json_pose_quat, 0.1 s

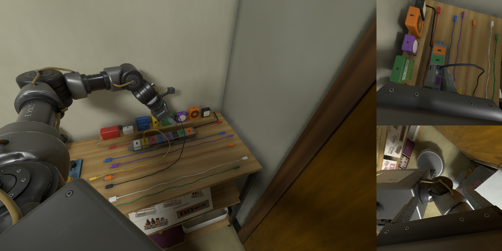R 136 -266 548, -12 8 -99, 18 -98 -10, 110. L 573 437 118, 40 -31 -86, -62 -78 -1, 16. Base. Head 34 42. Camera 119 47 629, 62 42 -67, 56 -83 0
{"right": {"position": [0.136, -0.266, 0.548], "rotation": [0.046, -0.993, -0.092, 0.058], "gripper": 0.110}, "left": {"position": [0.573, 0.437, 0.118], "rotation": [0.080, 0.910, -0.321, 0.249], "gripper": 0.016}, "base": [0.000, 0.000, 0.000], "head": [0.595, 0.733]}

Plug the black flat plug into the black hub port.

{"right": {"position": [0.136, -0.266, 0.547]}, "left": {"position": [0.571, 0.444, 0.085], "rotation": [0.080, 0.915, -0.311, 0.243], "gripper": 0.000}}
